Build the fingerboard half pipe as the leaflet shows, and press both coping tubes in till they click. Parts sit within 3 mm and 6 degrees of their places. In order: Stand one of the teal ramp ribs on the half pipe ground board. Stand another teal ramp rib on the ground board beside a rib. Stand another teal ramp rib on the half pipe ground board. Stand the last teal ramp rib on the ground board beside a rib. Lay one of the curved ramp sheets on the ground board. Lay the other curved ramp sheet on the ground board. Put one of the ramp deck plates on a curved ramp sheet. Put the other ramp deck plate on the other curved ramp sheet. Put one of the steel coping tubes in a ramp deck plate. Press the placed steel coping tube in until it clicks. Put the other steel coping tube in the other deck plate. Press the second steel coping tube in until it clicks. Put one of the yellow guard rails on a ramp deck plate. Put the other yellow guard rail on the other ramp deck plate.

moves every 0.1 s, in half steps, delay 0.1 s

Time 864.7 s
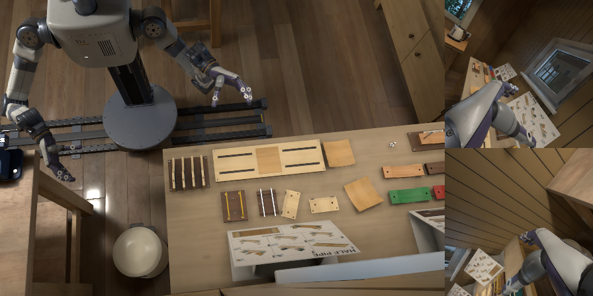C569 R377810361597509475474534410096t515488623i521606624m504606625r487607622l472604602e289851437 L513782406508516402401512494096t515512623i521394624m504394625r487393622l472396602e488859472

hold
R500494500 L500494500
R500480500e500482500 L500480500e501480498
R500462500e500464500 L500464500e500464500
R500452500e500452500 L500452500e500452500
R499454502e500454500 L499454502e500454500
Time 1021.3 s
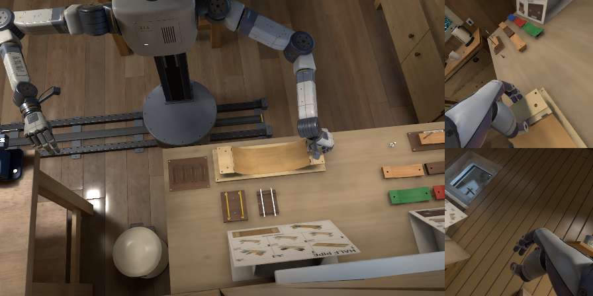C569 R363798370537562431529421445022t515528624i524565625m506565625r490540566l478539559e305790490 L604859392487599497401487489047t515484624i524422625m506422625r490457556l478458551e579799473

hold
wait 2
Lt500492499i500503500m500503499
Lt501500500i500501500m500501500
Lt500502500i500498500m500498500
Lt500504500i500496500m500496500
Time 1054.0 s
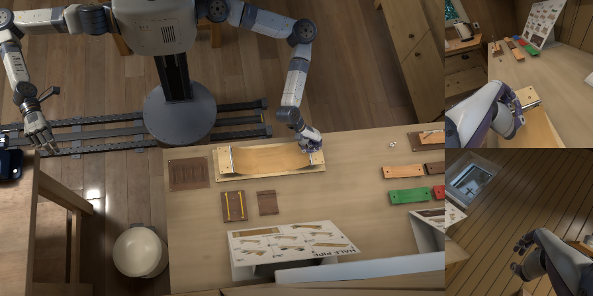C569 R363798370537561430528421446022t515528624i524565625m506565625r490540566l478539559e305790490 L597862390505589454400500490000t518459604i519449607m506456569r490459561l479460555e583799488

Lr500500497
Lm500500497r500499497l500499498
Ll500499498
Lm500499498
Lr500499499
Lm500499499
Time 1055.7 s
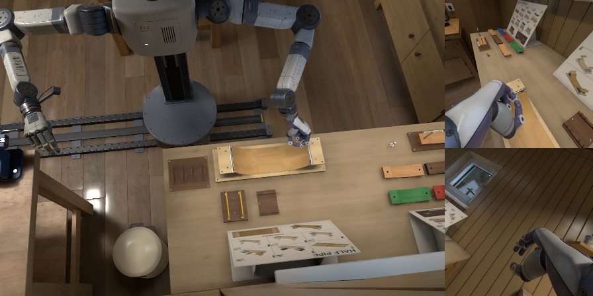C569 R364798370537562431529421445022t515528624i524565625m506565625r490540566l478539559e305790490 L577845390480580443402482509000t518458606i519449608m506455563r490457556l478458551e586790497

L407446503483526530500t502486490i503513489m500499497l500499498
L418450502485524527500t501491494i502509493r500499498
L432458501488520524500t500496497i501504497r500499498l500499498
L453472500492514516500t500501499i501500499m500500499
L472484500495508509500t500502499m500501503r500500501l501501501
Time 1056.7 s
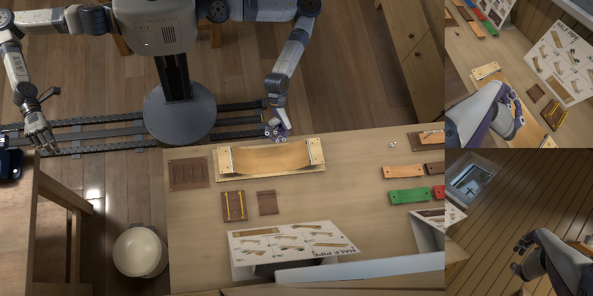C569 R364798370537562431529421445022t515528624i524565625m506565625r490540566l478539559e305790490 L552831391448562440414460533000t517460604i520449607m506456566r490458559l478459553e586784504

Lt503485491i504513490m500500497r500499497l500499498
Lt502490494i503509494m500500497r500499497
Lt501495497i502505497m500500497l500499498 B500503504
Lt500500499i501500500m500500497r500499498l500499498 B500512514
Lt500502501i500498501m500499498 B500525529
Lm500500501r500500501l500500501 B501538544
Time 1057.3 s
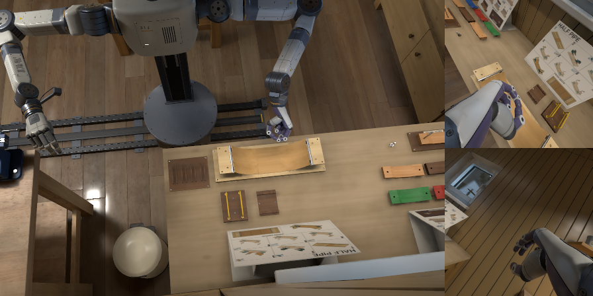C569 R366799369539561431529421446022t515528624i524565625m506565625r490540566l478539559e307790489 L555831393450562440414461532000t518459604i522449606m507456563r490458556l478458551e588784507

Lm500500504r500501503l501501502 B502549557
Lt501493496i501507495m500501505r500501504l501502503 B504557566
Lt502485490i503515489m500500503r500500502l501501502 B508562573
Lt503482487i504517486m500500499r499500499l500499500 B511561575
Lt503486491i503513491m500500497r499499497l500499498 B514559575
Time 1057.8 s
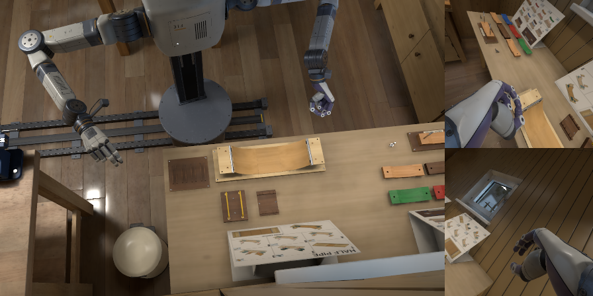C569 R424798359552562440540421453022t515528624i524565625m506565625r490540566l478539559e340790463 L604831421463562430409460513000t517459604i521449606m507456567r490458559l479460553e612783539

Lt502491494i502509494m500500497 B516553569
Lt502496497i502504497m500500497r500499498l500499498 B516546561
Lt501501500i501500500m500499497r500499498l500499498 B514536550
Lt500503501i500498501m500499498 B511525536
Lm500500502r500500501l501501501 B507513521
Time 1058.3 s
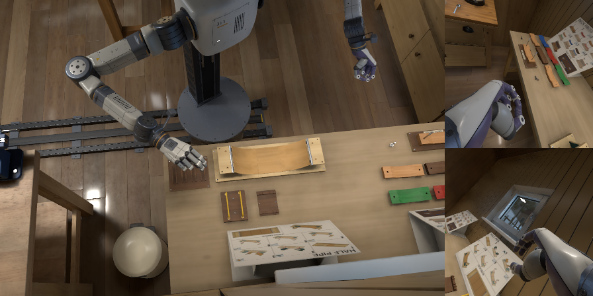C569 R491798355564562454550421464022t515528624i524565625m506565625r490540566l478539559e384790437 L651832458480561424409460492000t518459604i521449606m507455562r490457556l478458551e630783575

Lm500501504r500501503l501502503
L493496496t501493496i501506496m500501505r500502504l501502504
Lt503485491i503514490
Lt504481487i504517486m500499500r500499500l500499500
Lt503485491i503513491m500500497r500499497l500499498
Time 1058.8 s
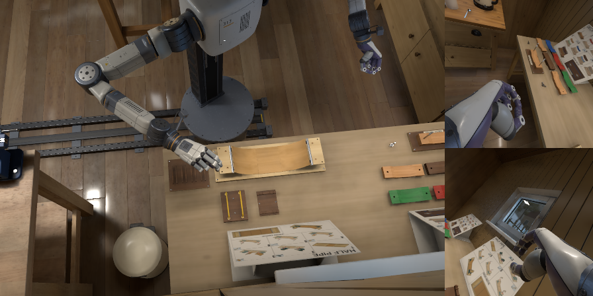C569 R499799355566562457551421466022t515528624i524565625m506565625r490540566l478539559e391790433 L655831463483562423409460488000t517459603i521449605m507456566r490459559l479460554e632784579

Lt503490494i503509494m500500497
Lt502495497i502505497m500500497r500499498l500499498
Lt501500500i501501500m500499497r500499498l500499498
Lt500503501i500498501
Lm500500501r500500501l501500501
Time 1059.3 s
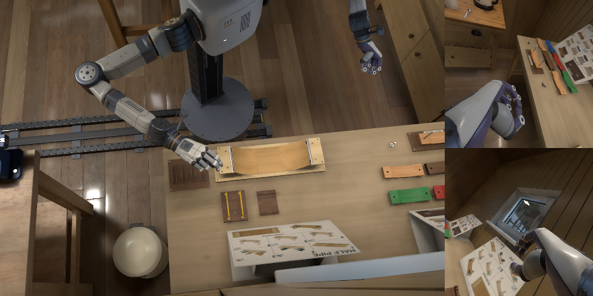C569 R500798355566562457551421466022t515528624i524565625m506565625r490540566l478539559e391790433 L656831464483562423409460488000t518459604i522449606m507455562r490457556l478458551e632784579

Lm500501504r500501503l501501503
Lt501493496i501506496m500501505r500501504l501502504
R500498497497498503500 Lt503484491i503514490l500501502
R502494494495496506500 Lt504480487i504517486m499500500r500500499l500500499
R505490491493494512500 Lt503485491i502513491m500500497r500499497
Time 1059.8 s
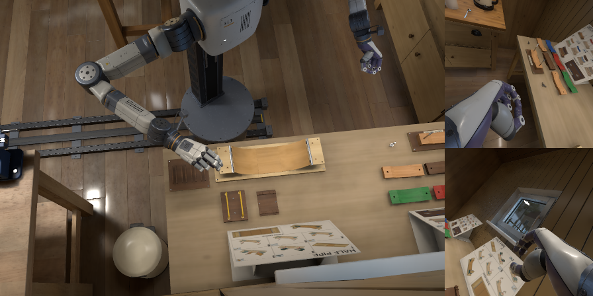C569 R500798355566562457552421466022t515528624i524565625m506565625r490540566l478539559e391790433 L656831464483562423409460488000t517459603i521449606m507456566r490458559l479459554e632784580

R509488489490492515500 Lt503490494i503510494l500499498
R512486486487490518500 Lt502495497i502505497m500500497r500499498l500499498
R514482483485488521500 Lt501500500i501501500m500499497r499499498l500499498
R518482481485486524500 Lt501502501i501498501m500499498
R524480481484484526500 Lt500502501i498498501m500500502r500500501l501500501
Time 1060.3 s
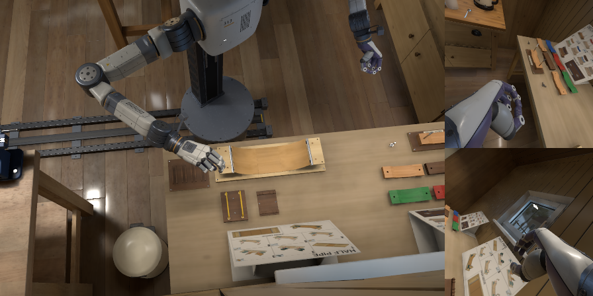C569 R502795352560566455564427478022t515528624i524565625m506565625r490540566l478539559e393785428 L656831464483562423409460488000t517459604i522449606m506456562r490457556l478458551e632784580

R528478479483484527500 Lm500501504r500501503l501501503
R532478477481484529500 Lt501494496i501506496m500501505r500502504l501502504
R535480477484482528500e541480451 Lt503485490i503514490e500498500
R538484477487482528500e545492449 Lt503481487i503517486m500499500r500500499l501500500e500496500
R540490476487482528500e552502444 Lt503486491i502512491m500500497l500499498
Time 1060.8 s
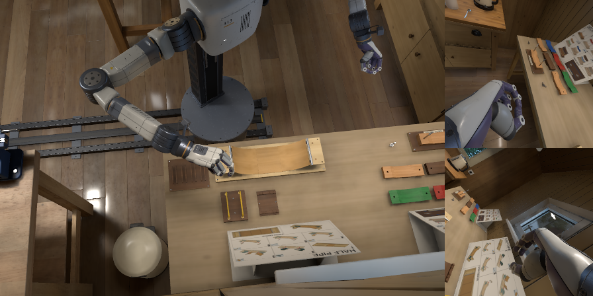C569 R509790346550573453582442498022t515528624i524565625m506565625r490540566l478539559e401778418 L656831464483562423409460488000t517459604i522450606m506456566r490458559l478460554e632783579

R542488475488484527500e556506448 Lt503490494i503509494m500500497r500499497e500498500
R538494477492486522500e557514451 Lt502495497i502505497m500500497l500499498e500498500
R533502476496488520500e558524455 Lt501500500i501500500m500499497r500499498l500499498e500496500
R529510475500488518500e560532459 Lt501503501i500498501m500499498r500499498
R522518474503492515500e558542465 Lm500500502r500500501l500500501
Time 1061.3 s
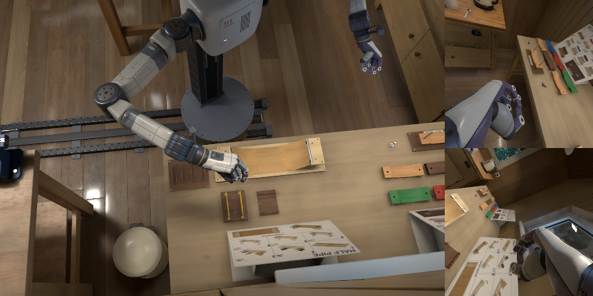C569 R518789340540579453592462514022t515528624i524565625m506565625r490540566l478539559e415781405 L656831464483562423409460488000t517459604i522450606m506455562r490457556l478458551e632783579

R515528476507494514500e556550471 Lm500501504r500501503l501501502
R506540477511496512500e555554478 Lt501493496i501506496m500501505r500502504l501502503e498502499
R499550479515498510500e551558483 Lt502484491i503514491r500501502l501501502
R493558481519498508500e549560488 Lt504480487i504517487m500499500r499500500l501500500
R487566484522500508500e544560495 Lt503485491i503513491m500500497r500499497l500499498
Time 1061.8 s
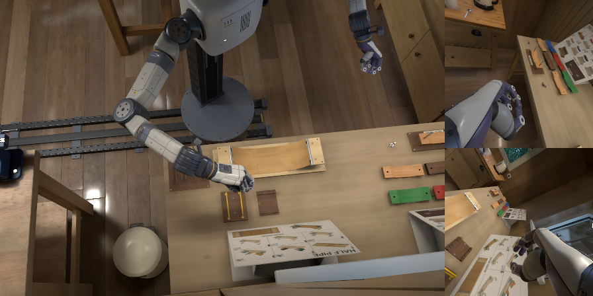C569 R521798335533587462594472517022t515528624i524565625m506565625r490540566l478539559e429794398 L656831464483562423409460488000t517459604i521449606m506456566r490459559l479460553e632783579

R482572487523502506500e540562499 Lt503490494i503509494m500500497
R480574493523502506500e536560504 Lt502495497i502505497m500500497l500499498
R476574498523502506500e530554507 Lt501500499i501501499m500499497r500499498l500499498
R476570504522502505500e522548511 Lt501503501i501498501m500499498
R476566506522500505500e519542511 Lm500500502r500500501l500500501
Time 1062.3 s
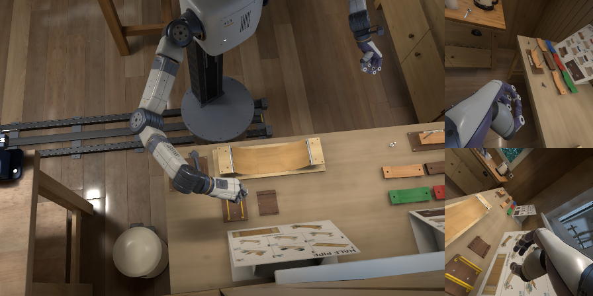C569 R516816333528594480596474511022t515528624i524565625m506565625r490540566l478539559e438809398 L656831464483562423409460488000t517459604i522449606m507455562r490457556l478458550e632783579

R481556507519500503500e518534510 Lm500501504r500501503l501501503
R482546506516502503500e514528509 Lt501493496i501506496m500501505r500501504l501502504
R488534505512502502500e509520508 Lt502484491i502514490
R492524504507500501500e505512504 Lt503480487i502517487m500499500r499500500l501500500
R497510503e503506503 Lt503485490i501513491m500500497r500499497l500499498
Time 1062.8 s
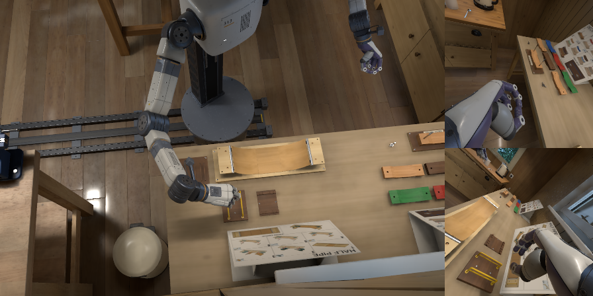C569 R511830335525597495597475506022t515528624i524565625m506565625r490540566l478539559e442817400 L656831464483562423409460488000t517459604i522450606m507456566r490458559l479460554e632783579

R499502502502500501500 Lt503489493i502510493m500500497
Lt503494496i501506496m500500497l500499498
Lt502499499i501501499m500499497r500499498l500499498
Lt502503501i501498501r499499498
R500502500t500501500 Lm500500501r499500500l500500501
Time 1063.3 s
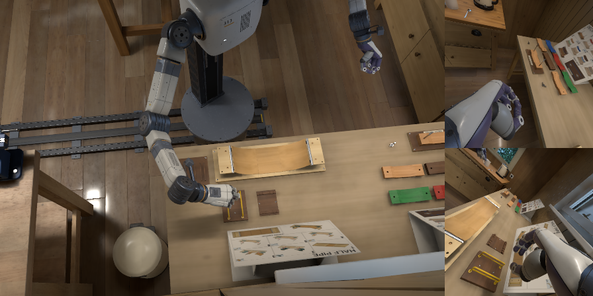C569 R510831335525597497597475506022t515528624i524565625m506565625r490540566l478539559e443818401 L656831464483562423409460488000t516459604i520449606m507455562r490457556l478458551e632783579

R500512500t501508498i499496499m500496498r500500499l500500499 Lm500501504r500501503l501501503
R500526500502498501500t500501500i500499500m500499500r500500501l501500500 Lt501496497i501504497m500501505r500502504l501502504
R500546500t501509498i499496499m500495499r500500499l501500499 Lt502487492i502512492
R501564498503496503500t501515495i499493498m500493497r500500497l501501498 Lt503481486i503517486m500500501r500500501l501500500
R501584498505496504500t499498500i500501500m500501500r500500501l500500501 Lt503485490i503513490m500500497r500499497l500499498
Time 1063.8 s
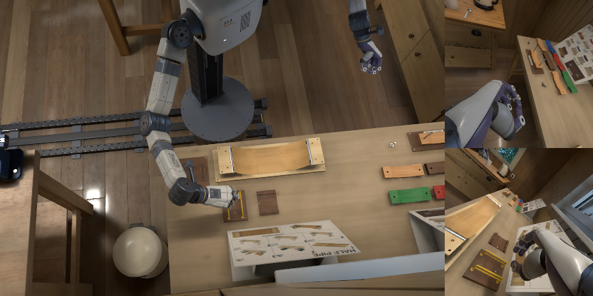C569 R510836335525597497597476506016t516532623i523563625m506563625r490540566l479539559e443819401 L656831464483562423409460488000t517460603i521449606m507456566r490458559l479460554e632783579

R501590498503494505500t500501500i500499500m500499500r500501500l500501500 Lt502489494i503510494r500499497
R500584500502494504500t499490504i501504502m500505503r500500502l500500502 Lt501494497i502505497l500499498
R500566500502496504500l500500501 Lt501499499i502501499m500499497r500499498l500499498
R500544500m500502501 Lt500503501i500498501r500499498
R501526498502498501500 Lm500499501r500499500l500500501
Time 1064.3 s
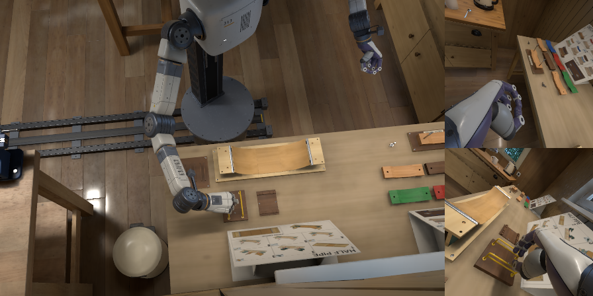C569 R510856335521598501597479510014t515533624i524562625m506562625r490540566l479539559e447824403 L656831464483562423409460488000t517459604i523450606m507456562r490457556l478458551e632783579

Rt500499500 Lm500501504r500501503l501501502
Lt501495498i501505498m500501505r500502504l501502503
Lt503486492i503513491
Lt504480487i504517486m500500501r499500500l500500501
Lt503484490i503513490m500500497r500499497l500499498
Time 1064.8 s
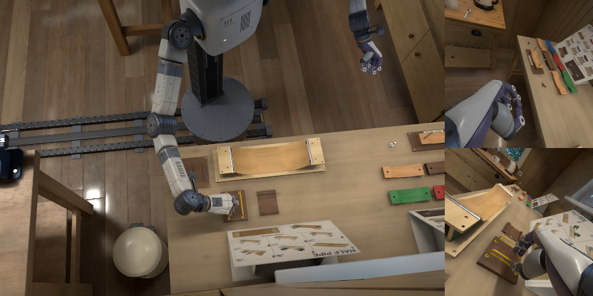C569 R511859335521598502597479511017t515531625i524563626m506563625r490540566l479539560e448824403 L656831464483562423409460488000t517460604i521450606m507456566r490459559l479460553e632783579

Lt503489493i503510493
Lt502494496i502505496
Lt501499499i501501499m500499497r500499498l500499498
Lt500502501i500498501
Lm500499501r499500500l500500501
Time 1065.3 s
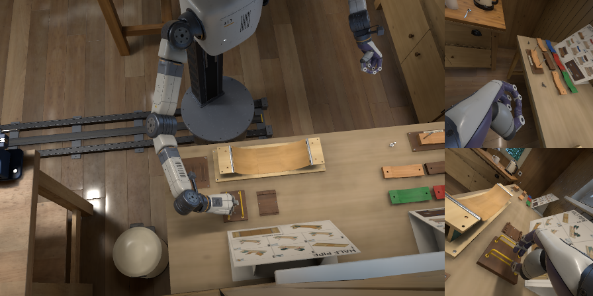C569 R510859335521598502597479511017t515531625i524563626m506563625r490540566l479539560e448824403 L656831464483562423409460488000t517459604i523450606m507456562r490457556l478459551e632783579

Lt500502501m500501504r500501503l501501503
R500502500 Lt501496497i501504497m500501505r500501504l501501504
R500506500 Lt502487492i502512492
R502512501 Lt504481487i504517486m500500501r500500501l501500500
R502518501 Lt503485490i503513490m500500497r500499497l500499498
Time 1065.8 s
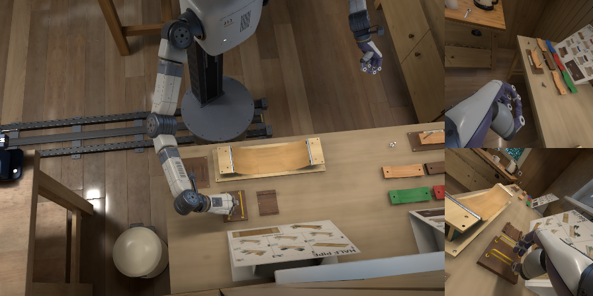C569 R510860335521598502597479511017t515531625i524563626m506563625r490540566l479539560e448824403 L656831464483562423409460488000t517459603i521449606m507456566r490458559l478459553e632783579

R504522501 Lt503489494i503510494r500499497
R504526501500502500500 Lt502494497i502505497l500500498
R504528501 Lt501499499i501501499m500499497r500499498l500499498
R504526501 Lt500503501i500498501r500499498
R504518501 Lt500503501m500499501r499500500l500500501
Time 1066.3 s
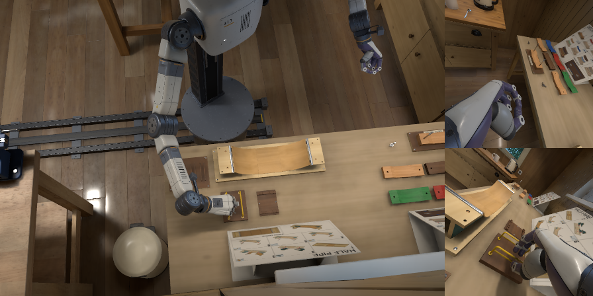C569 R511865335521598502597479510017t515531625i524563626m506563625r490540566l479539560e449826404 L656831464483562423409460488000t517459604i522450606m507456562r490457556l478458551e632783579

R502512501 Lm500501504r500501503l501501503
Lt501495497i501505497m500501505r500502504l501502504
Lt503486492i503512491
Rt500503500i500497500m500498500 Lt504480487i504517486m500500501r499500500l500501500
Rt500506500i500494500m500495500 Lt503484490i503514490m500500497r500499497l500499498
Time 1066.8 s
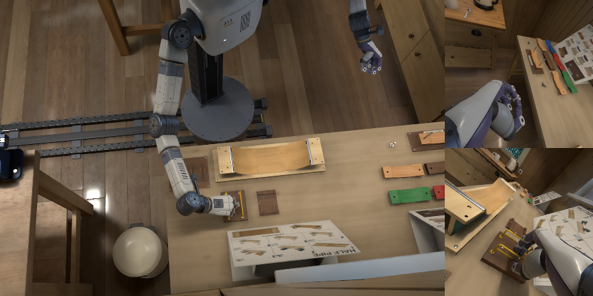C569 R512868336521598502597479510017t515531625i524563626m506563625r490540566l479539560e450827404 L656831464483562423409460488000t517460603i521450606m507456566r490458559l479459554e632783579

Lt503489494i503510494l500499498
Rt500505500i500494500m500495500 Lt502494497i502506497l500499498
Rt500505500i500494500m500495500 Lt501499499i501501499m500499497r500499498l500499498
Rt500505500i500494500m500495500 Lt500502501i500498501
Rt500505500m500495500 Li497497501m500499501r499500500l501500500
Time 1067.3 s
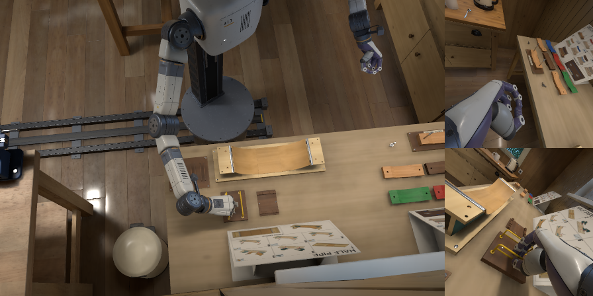C569 R512868336521598502597479510003t515538625i524555626m506556625r490540566l479539560e450827404 L656831464483562423409460488000t517459604i523450606m507456562r490457556l478458551e632783579

Rt500504499i499496499m500498499 Lm500501504r500501503l501501502
Rt500508497i499494498m500496498r500500498l500500498 Lt501496497i501504497m500501505r500501504l501502504
Rt501512495i498493497m500495497r500500497 Lt503487492i503513491r500501503
Ri498493497l501500497 Lt504481487i504517486m500500501r500500501l500500501
Rr500500497l501501497 Lt503485490i503514490m500500497r500499497l500499498
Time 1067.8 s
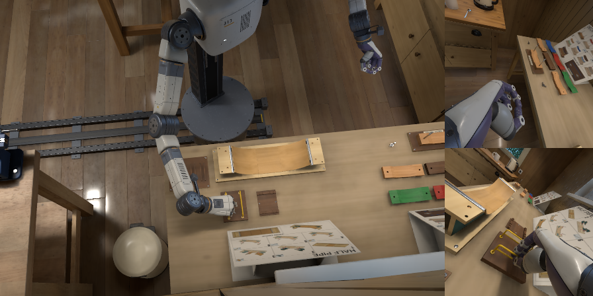C569 R512868336521598502597479510000t515542624i524551626m506551624r490540564l479539558e450827404 L656831464483562423409460488000t517459603i521449606m507456566r490458559l479460554e632783579

Rr500500497 Lt502489494i503510494r500499497
R500496500l500500498 Lt502494497i502506497l500499498
R500492500r500500497l500500498 Lt501499499i501501499m500499497r500499498l500499498
R500486500 Lt500503501i500498501r500499498
R500478500r500501497l500501498 Li497497501m500499501r499500500l501500500
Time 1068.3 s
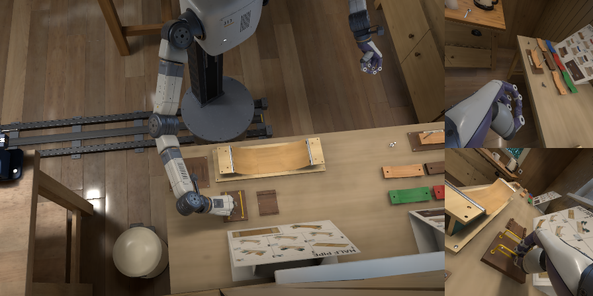C569 R512868336521598502597479510000t515543624i524551625m506551624r491540560l479540555e450827404 L656831464483562423409460488000t517459604i523450606m507456563r490457556l478458551e632783579

R500468503 Lm500501504r500501503l501501502
R498460512 Lt501495497i500505497m500501505r500502504l501502504
R497448526500502500500r499501499l500501498 Lt503486492i503513492r500501503
R491436542r499501499 Lt504480487i504518487m500500501r500500501l500500501
R489428561500504500500 Lt503484490i504514490m500500497r500499497l500499498
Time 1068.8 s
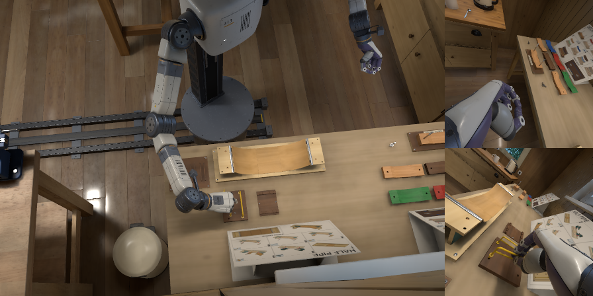C569 R511859338521598502597479509000t515543624i524550625m506551624r490541557l479541552e446826405 L656831464483562423409460488000t517460604i520450606m507456566r490458559l479460554e632783579

R486430577501504498500r500501499e425502531 Lt502489493i503510493r500499497
R484444591501506498500 Lt502494496i502505496l500499498
R482460600503506500500r500502499 Lt501499499i501501499m500499497r500499498l500499498
R481484607502506501500 Lt500502501i500498501r500499498
R481502604501504498500 Li498497502m500499501r499500500l501500500
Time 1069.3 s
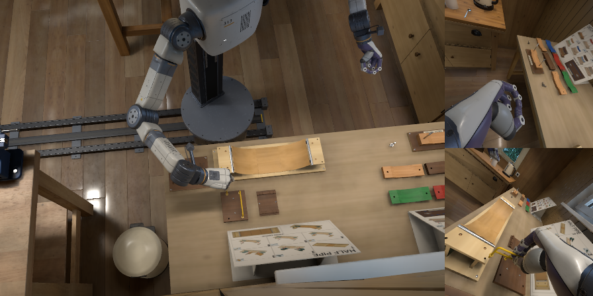C569 R508844358521598500598479505000t515543624i524550625m506551624r490542556l478542551e427827413 L656831464483562423409460488000t518459604i523450606m507456563r490457556l478458551e632783579

R483516590501504498500 Li499498501m500501504r500501503l501501502
R487520569 Lt501496497i501504497m500501505r500501504l501502504
R493520546 Lt502487492i502513491r500501503
R497514529502502501500 Lt503481487i503517486m500500501r500500501l500500501
R497506513 Lt503485490i503513490m500500497r500499497l500499498
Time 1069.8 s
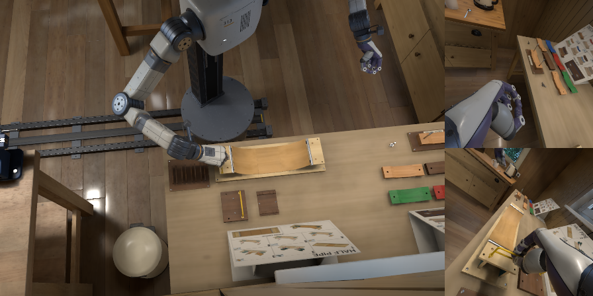C569 R504847378521598500598479502000t515543624i524550625m506551624r490543556l478542551e413829427 L656831464483562423409460488000t517459603i521449606m507456566r490458559l479460554e632783579

R499504504500500500500 Lt503489493i503509493r500499497
Lt502494497i502505497l500499498
R500500500 Lt501499499i501501499m500499497r500499498l500499498
Lt500503501i500498501r500499498
Lt500503501m500499501r499500500l501500500
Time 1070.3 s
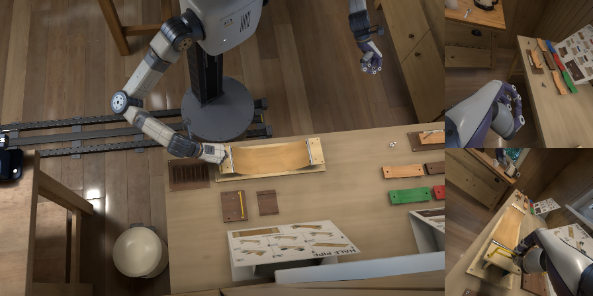C569 R504848380521598500598479501000t515543624i524550625m506551624r490543556l478542551e413830428 L656831464483562423409460488000t517459604i522449606m507456563r490457556l478458551e632783579

Lm500501504r500501503l501501502
Lt501495498i501505498m500501505r500502504l501501504
Lt503486492i503513492r500501503
Lt504480487i504517487m500500501r500500501l500500501
Lt503484490i503513490m500500497r500499497l500499498
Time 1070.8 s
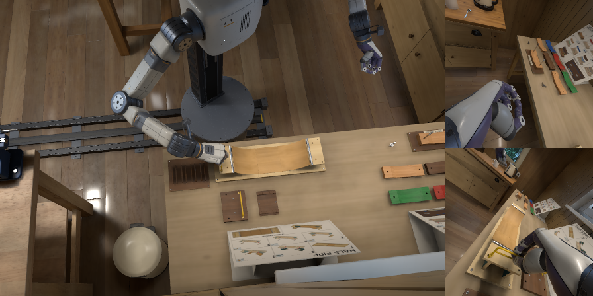C569 R504847380521598500598479501000t515543624i524550625m506551624r490543556l478542551e412830428 L656831464483562423409460488000t517460604i521450606m507456566r490458559l479459554e632783579

R502502501502502501500 Lt502489493i503510493r500499497
R502502501502506501500 Lt502494496i502505496
R503504503502508501500 Lt501499499i501501499m500499497r500499498l500499498
R505506504502508501500 Lt500502501i500498501r500499498
R506506502503506500500 Lt500503501i498497502m500499501r499500500l500501500
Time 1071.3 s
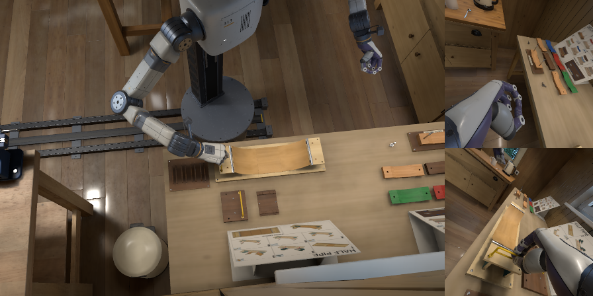C569 R504848380520598500598480498000t515543624i524550625m506551624r490543556l478542551e412830429 L656831464483562423409460488000t518459604i523450606m507456563r490457556l478458551e632783579

R504504501 Li499498501m500501504r500501503l501502502
R503504500 Lt501495497i501505497m500501505r500502504l501502503
R503506500 Lt502486492i502513491r500501503
R503506500 Lt503480487i503518486m500500501r500500501
R501504498 Lt502484490i502514490m500500497r500499498l500499498
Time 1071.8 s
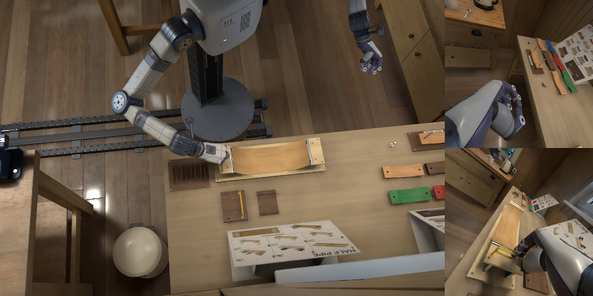C569 R505849380520598501598480495000t515543624i524550625m506551624r490543556l478542551e413830429 L656831464483562423409460488000t517460604i521449606m507456566r490458559l478460553e632783579

R501504498 Lt503489493i503510493
R500506500 Lt502494496i502506496r500499497
Lt501499499i501501499m500499497r500499498l500499498
R498502499 Lt501502501i501498501r500499498
Lt501502501m500499501r499500500l501500500
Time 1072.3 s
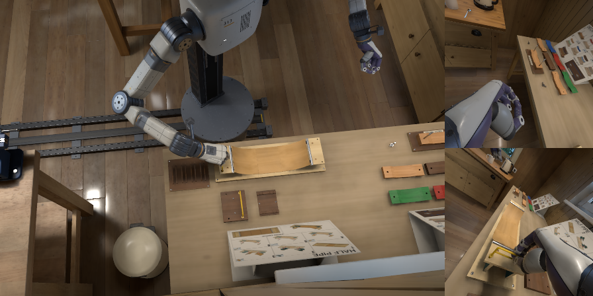C569 R505851380520598501598480495000t515543624i524550625m506551624r490543556l478542551e413831429 L656831464483562423409460488000t516459604i520449606m507456563r490457556l478458551e632783579

R500500500 Lm500501504r500501503l501501502
Lt501496497i501504497m500501505r500501504l501501504
Lt502487492i502512491r500501503
Lt503481487i503517486m500500501r500500501l500500501
Lt503485490i503514490m500500497r500499497l500499498
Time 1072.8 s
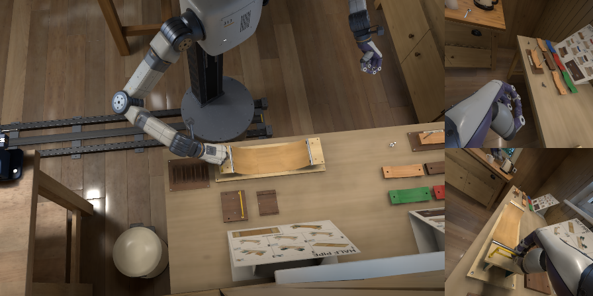C569 R505851380520598501598480495000t515543624i524550625m506551624r490543556l478542551e413831429 L656831464483562423409460488000t517459603i521449606m507456566r490458559l479459553e632783579

Lt502490494i503510494r500499497
Lt502494497i502506497
R500502500 Lt501499499i501501499m500500497r500499498l500499498
R500506500 Lt500503501i500498501m500499498r500499498
R500510500 Lm500499501r499500500l500501500
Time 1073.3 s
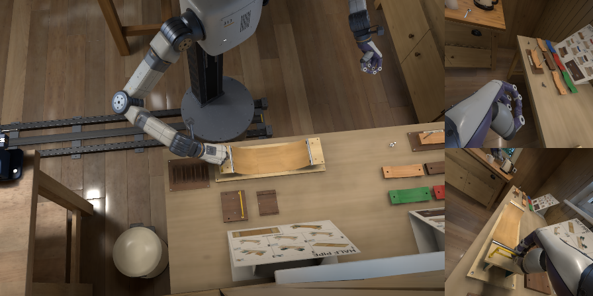C569 R505851380520598501598480495000t515543624i524550625m506551624r490543556l478542551e413831429 L656831464483562423409460488000t517459604i523450606m507456563r490457556l478458551e632783579

R500512500 Lm500500504r500501503l501502502
R500510500 Lt501495497i501505497m499501505r500502504l501502504
R500506500t501506498i499498499m500498499r500499502l501499503 Lt502486492i502513491
Rt500499500i500501500m500501500r500498506l500499503 Lt503480487i503517486m500500501r500500501l500500501
Rt500489501i501511501m500510501r500498504l500498506 Lt503484490i502513490m500500497r500499497l500499498
